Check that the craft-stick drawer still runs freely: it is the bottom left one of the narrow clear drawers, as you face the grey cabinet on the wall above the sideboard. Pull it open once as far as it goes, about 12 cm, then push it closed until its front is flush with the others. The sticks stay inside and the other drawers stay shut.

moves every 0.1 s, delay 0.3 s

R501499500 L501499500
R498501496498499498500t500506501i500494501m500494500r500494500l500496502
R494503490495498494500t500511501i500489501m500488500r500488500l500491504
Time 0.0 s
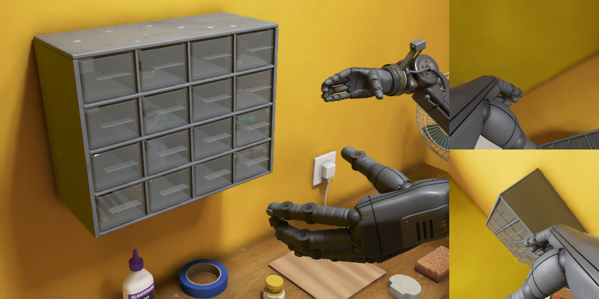C525 R560572477459508409409492541081t513490603i518589604m503590605r489590602l476588586e655619488 L523554351438505578573468560081t513510603i518411604m503411605r489410602l476412586e596586276

R488506482492497489500t500511501i500487501m500488500r500488500
R483508476489497485500t500512500i500489500m500488500r500489500l500495503
R479510472487497482500t500511500i500489500m500488500r500488500l501493502
R478511470486497480500t500512500i500490500m500488500r500488500l501488502
R476512469486498479500t500512500i500489500m500488500r500488500l500484501
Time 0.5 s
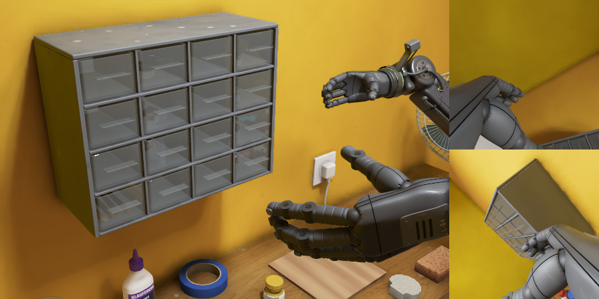C525 R558573473461506408408502539064t513501605i518576606m503578605r490578602l476580590e655618490 L522554351438505578573468560081t513510603i518411604m503411605r489410602l476412586e596586276

R475512467487499479500t500511500i500488500m500488500r500488500l500487500
R473512466487500479500t500509500i500494500m500495500r500495500l500495500
R471512465487501479500t500503500i500495500m500495500r500496500l500496500
R469513465487503479500t500503500r500498500l500497500
R466513464488505479500t501507498i500494499m500496499
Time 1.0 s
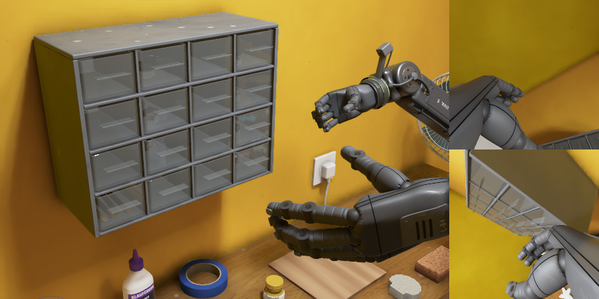C525 R547578459466498406412537531027t513519605i518558606m503558605r490559602l477561592e648610500 L522554351438505578573468560081t513510603i518411604m503411605r489410602l476412586e596586276

R464513463488507479500t500502500i500499500m500499500
R461512463489509479500
R460512465489511480500i500502500
R459511466490513481500 L502500499
R459511468490515483500
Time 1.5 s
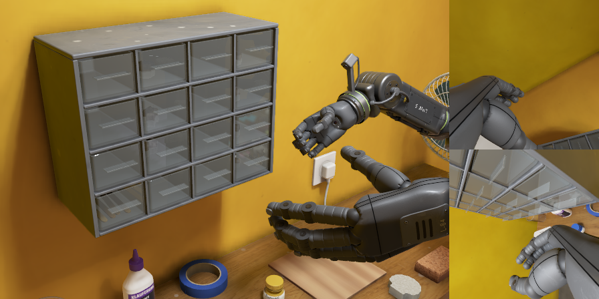C525 R535583446460493409427562527018t513524604i518555605m503555605r490557602l477559592e635605506 L522554351438505578573468560081t513510603i518411604m503411605r489410602l476412586e596586276

R460510469490516484500
R461509471490518485500
R463509473490519486500
R464509475490520487500e456508462
R465509477489520488500e460499470
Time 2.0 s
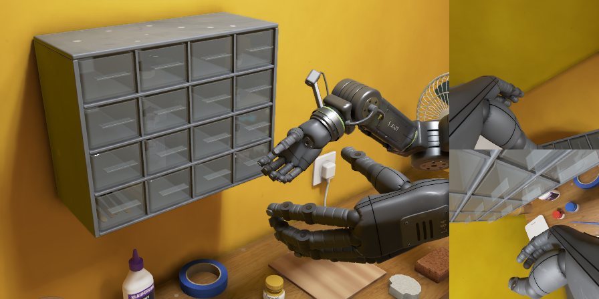C525 R518588434442493419450582528021t513522605i518556605m503556605r490557602l477559592e612610497 L523554351438505578573468560081t513510603i518411604m503411605r489410602l476412586e596586276

R467508479489520489500e462493475
R468508481489521490500e465491475
R469508482490521491500e466491473
R470509482490522492500e468490472
R471509483491522493500e469489471
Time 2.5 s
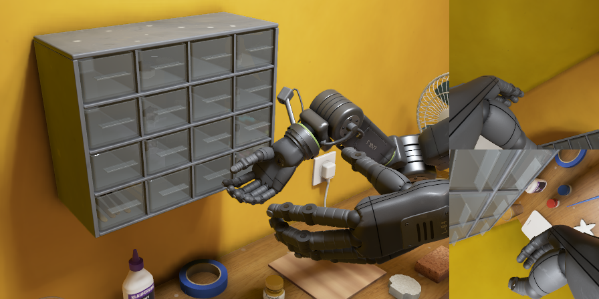C525 R501592424420494440475594525021t513522605i518556605m503556605r490557602l477558592e593612481 L523554351438505578573468560081t513510603i518411604m503411605r489410602l476412586e596586276

R471509484491523493500e470488471
R472509486492523494500e469480476
R473510488493523494500e467470484
R474510492494524495500e466461490
R475511496495524496500e467458489
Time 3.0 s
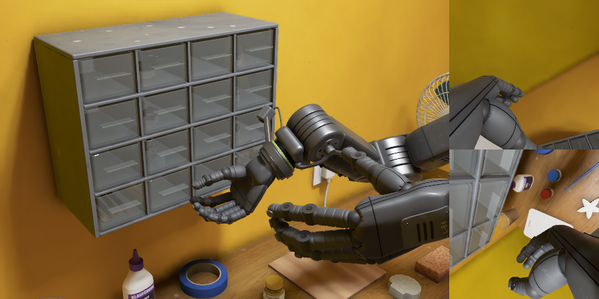C525 R490596418407497465490598519021t513522605i518556605m503556605r490557602l477558592e583609472 L523554351438505578573468560081t513510603i518411604m503411605r489410602l476412586e597586276

R475511500495525497500e471461484
R476510502495525497500e474466477
R478510504496525498500e477471472
R480509505496525498500e480475468
R482508506496525499500e484478466
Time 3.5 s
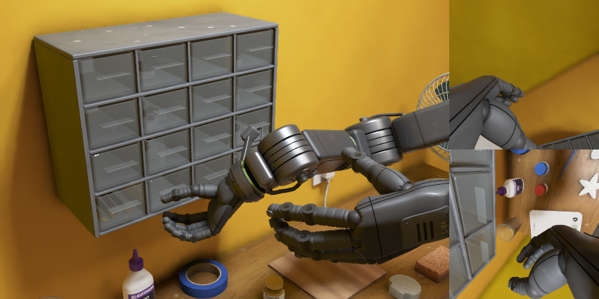C525 R478601416400502497501599512021t513522605i518556605m503556605r490557602l477558592e570595466 L523554351438505578573468560081t513510603i518411604m503411605r489410602l476412586e597586276

R484507508496525499500e486478464
R486506508495524500500e488479463
R489504509495524501500e489479462
R492502508495522502500e492480465
R495500507495519502500e494481470
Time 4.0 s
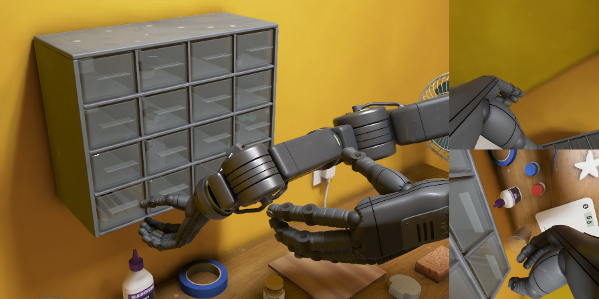C525 R470605420406505534507600504021t513522605i518556605m503556605r490557602l477558592e562584451 L523554350438505578573468560081t513510603i518411604m503411605r489410602l476412586e597586276

R498498505496513502500e495486478
Re497490487
hold
R502499502500501500500
hold
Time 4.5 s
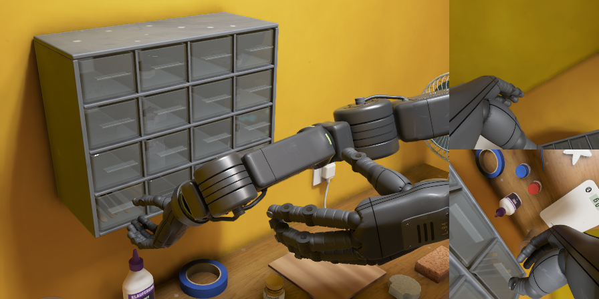C525 R467606422416505555505600497021t513522605i518556605m503556605r490557602l477558592e560577441 L523554350438505578573468560081t513510603i518411604m503411605r489410602l476412586e597586276

hold
R501499502 L501499501
R499500505
R496501508
R494502511
R494502512t500504500i500497500m500497500r500497500l500497500e498494497
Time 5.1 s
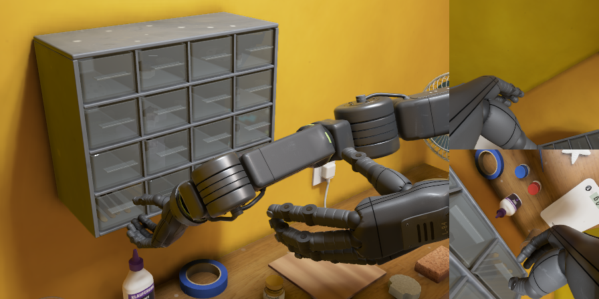C525 R467606422417505556505600497021t513522605i518556605m503556605r490557602l477558592e560576441 L523554350438505578573468560081t513510603i518411604m503411605r489410602l476412586e597586276

R495501511t500506500i500495500m500495500r500495500l500495500e498491499
R496500510t500506500i500495500m500494500r500494500l500495500
R497499509t500506500i500495500m500494500r500494500l500495500
R498499507t500505500i500495500m500494500r500494500l500495500
Rt500505500i500495500m500494500r500494500l500495500
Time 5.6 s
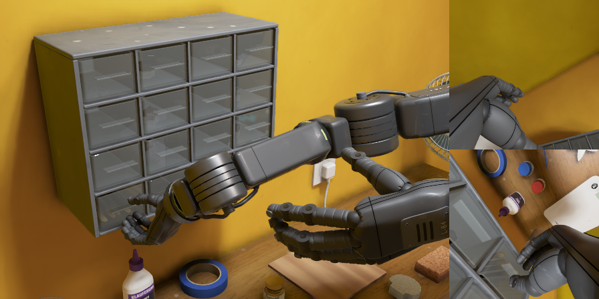C525 R464607426417505556505600498013t513526605i518553605m503552606r490553602l477555592e559575441 L522554350438505578573468560081t513510603i518411604m503411605r489410602l476412586e597586276

Rt500501500i500495500m500494500r500494500l500495500
Ri500494500r500495500l500495500
Rt501508497i500497498m500498498r500495500l500493500
Rt502521491i499492495m500495496
R501499502t504532483i499487492m501493495r501495498
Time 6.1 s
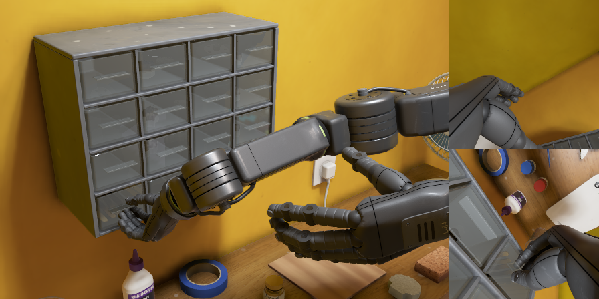C525 R463606428417505556505600498001t513531605i518546606m503544606r489544603l477547592e559574441 L523554350438505578573468560081t513510603i518411604m503411605r489410602l476412586e596586276

Rt505533482i499486493m501492496r501493497
Rt505532482r502492496
Rm500491495
R503500499e499496498
R506500496r501493496e499494500
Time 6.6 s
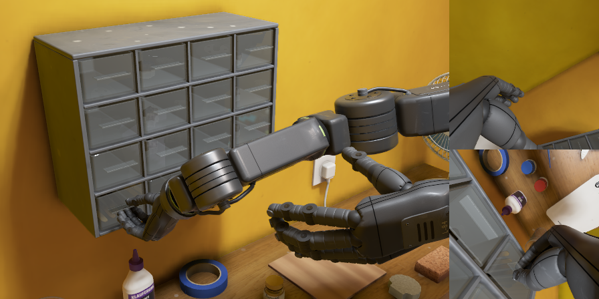C525 R463606428417505555505600498000t512534604i515543604m504544605r489543603l477541592e559574441 L523554350438505578573468560081t513510603i518411604m503411605r489410602l476412586e596586276

R512500487e499493500
R519500478e499490500
R526500469e498488497
R531500463e497485492
R532500460e499483489
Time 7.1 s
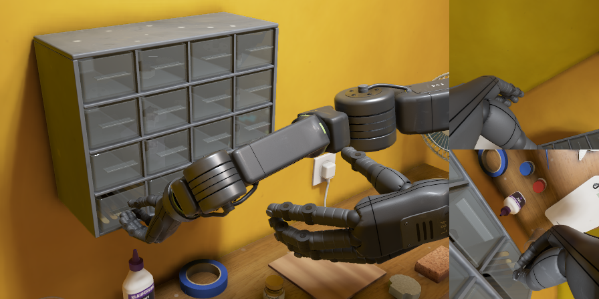C525 R466606424417505555505600498000t512533604i516543604m502543605r489542602l477541592e559571441 L522554351438505578573468560081t513510603i518411604m503411605r489410602l476412586e596586276

R532500461e499477484
R528500467e499478482
R523500473t504531482r501495498e500480482
R517500481499501500500e501486486
R514500486e500489489
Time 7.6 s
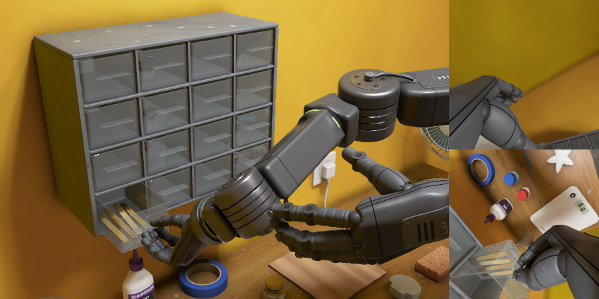C525 R477606409417505555504600498000t512534604i516543604m502543605r489542602l477541592e558564438 L523554350438505578573468560081t513510603i518411604m503411605r489410602l476412586e596586276

R510500491e502493490
R508500493e501494491
R506500495
R505500497
hold
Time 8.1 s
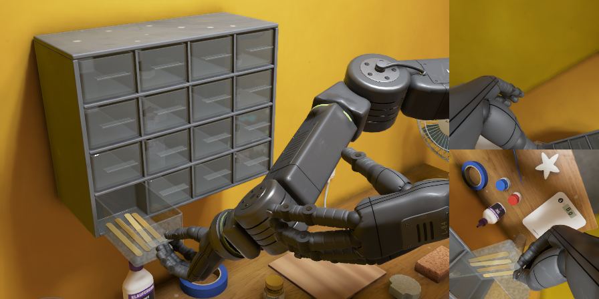C525 R482606403417505556505600498000t512533604i516543604m502543605r489542602l477541592e558559434 L522554350438505578573468560081t513510603i518411604m503411605r489410602l476412586e596586276

hold
R503500500
hold
hold
R504500499
R505500497
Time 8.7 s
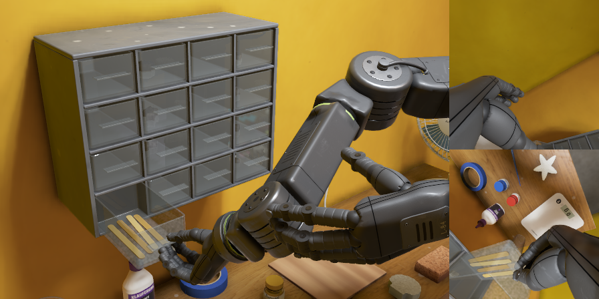C525 R483606402417505556505600498000t512533604i516543604m502543605r489542602l477541592e558558433 L522554350438505578573468560081t513510603i518411604m503411605r489410602l476412586e596586276

R506500495
R508500493e501497492
R502499501t503531482i500488494e500501499
Re499504500
hold
Ri502486494 L502499500
hold
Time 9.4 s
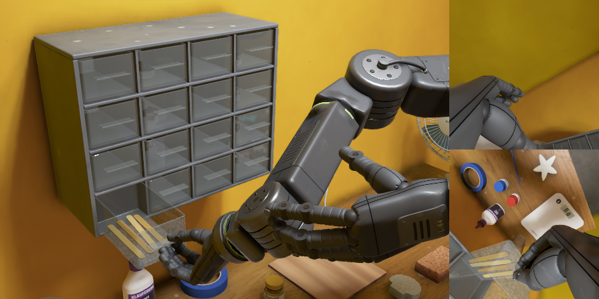C525 R483606402417505556505600497000t512533604i514543604m502543605r489542602l477541592e558557432 L522555351438505578573468560081t513510603i518411604m503411605r489410602l476412586e597586276

hold
R499500505i498489494
R494500511e499507504
R487500521
R480500530e498504509
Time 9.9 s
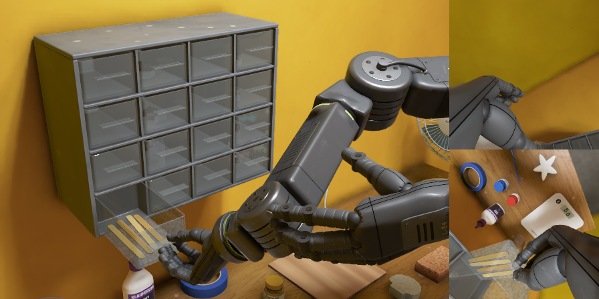C525 R483606402417505556505600497000t512533604i520543605m502544605r489541602l477541592e558558433 L522554350438505578573468560081t513510603i518411604m503411605r489410602l476412586e597586276

R473500539e499502511
R470500543e499502509
R470500544
R471500541
R476500535
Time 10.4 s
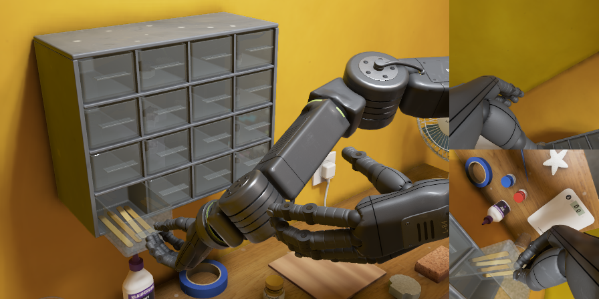C525 R476606411417505556505600498000t512534604i517543604m502544605r489542602l477541592e558559436 L523554351438505578573468560081t513510603i518411604m503411605r489410602l476412586e596586276

R481500529
R486500522
R490500516
R495500510m502490494r502494497
hold
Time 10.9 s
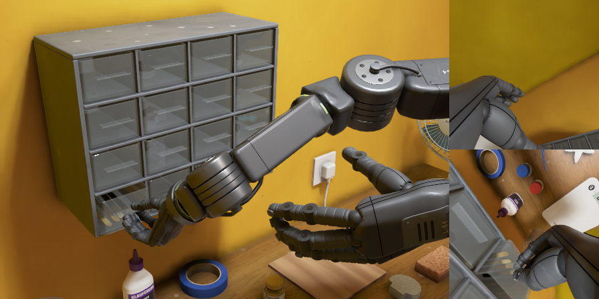C525 R464606426417505556505600497000t512534604i517543604m502544605r489542602l477541592e558561439 L523554351438505578573468560081t513510603i518411604m503411605r489410602l476412586e596586276

hold
hold
Rm503490494r501495498
hold
Rt501524488i499491496m503491495r501497498
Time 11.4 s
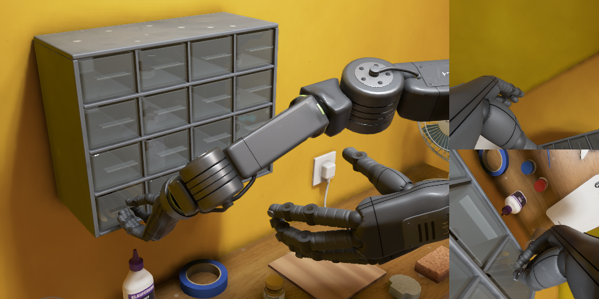C525 R463606428417505555505600498000t512534604i517543604m501543605r490542602l477541592e558562439 L523554350438505578573468560081t513510603i518411604m503411605r489410602l476412586e597586276

R500500503t500509497i500497499m501497499r500499499
Rt500499500i500501500m499500500r500501500l500501500
Rt500499500i501501500m499501500l500502500
Rt500499500i500502500m499502500r500502500l500503500
R502499501t500499500i500503500m500503500r500503500l500503500
R504499498t500495499i500507500m499507500r500504500l500505500
R511499490t500488500i500513501m500512500r500513501l500513500
R519499479t501486500i500515501m501516501r499518501l500517500
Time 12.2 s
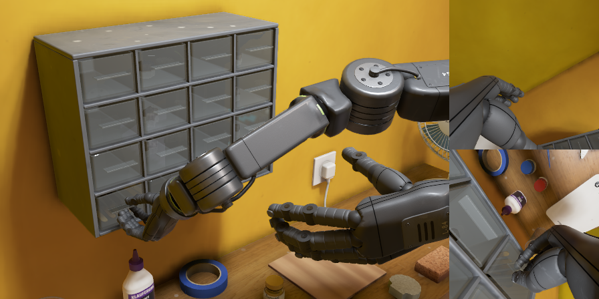C525 R463606428417505556505600497001t512531605i517545604m501545605r489543601l477543592e558562439 L523554350438505578573468560081t513510603i518411604m503411605r489410602l476412586e596586276

R528499467i500510501m502510500r499513501l500514500
R534499459t500495500i500505500m502506500r500507500l500509500
R533499459t500499500r501503500
R529499465m501501500
R520499478
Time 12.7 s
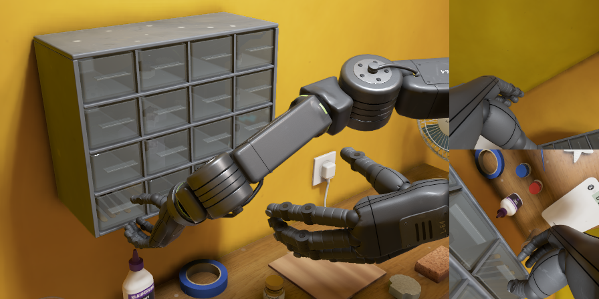C525 R467607422417505556505600497031t513518604i517561605m501561606r489560602l477560592e558561439 L522554351438505578573468560081t513510603i518411604m503411605r489410602l476412586e597586276

R511499489
hold
hold
R502499501
hold
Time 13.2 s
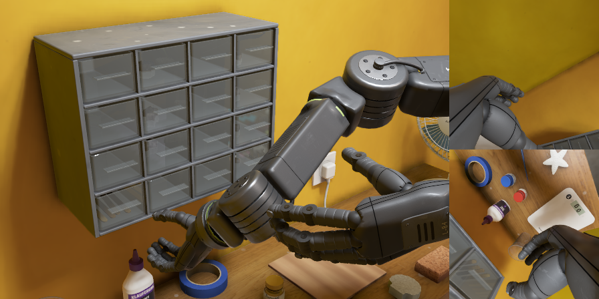C525 R477606409417505556504600497033t513516604i517562605m503563605r490563602l477564592e558559436 L523554350438505578573468560081t513510603i518411604m503411605r489410602l476412586e596586276

hold
hold
R502499502
R503499502
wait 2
R502499502
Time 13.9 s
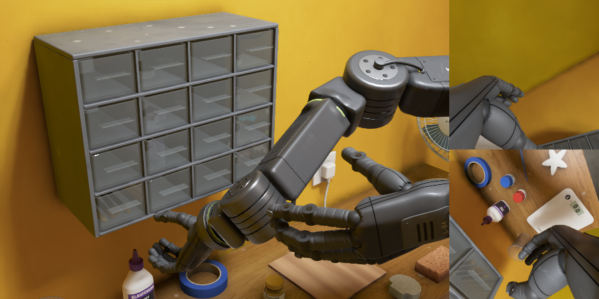C525 R477606409417505556504600497033t513516604i517562605m503563605r490563602l477564592e558558436 L523554350438505578573468560081t513510603i518411604m503411605r489410602l476412586e596586276

hold
hold
hold
hold
hold
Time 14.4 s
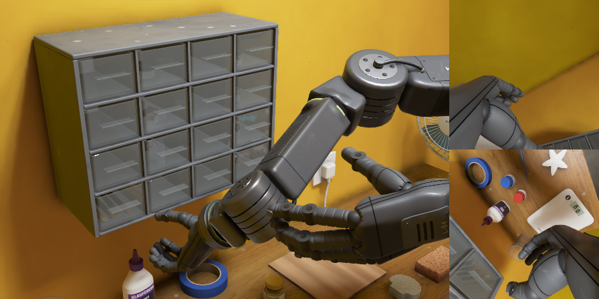C525 R478606410417505556504600497033t513516604i517562605m503563605r490563602l477564592e558558437 L523554350438505578573468560081t513510603i518411604m503411605r489410602l476412586e596586276

hold
hold
hold
hold
hold
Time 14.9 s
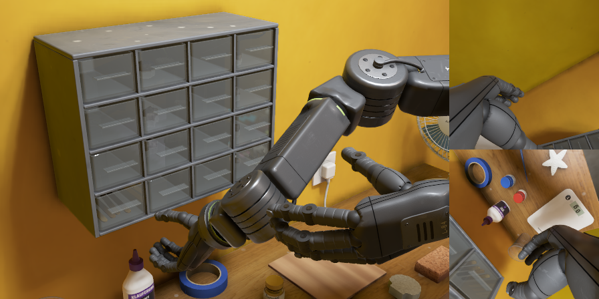C525 R478606410417505556504600497033t513516604i517562605m503563605r490563602l477564592e558558437 L523554351438505578573468560081t513510603i518411604m503411605r489410602l476412586e596586276

done
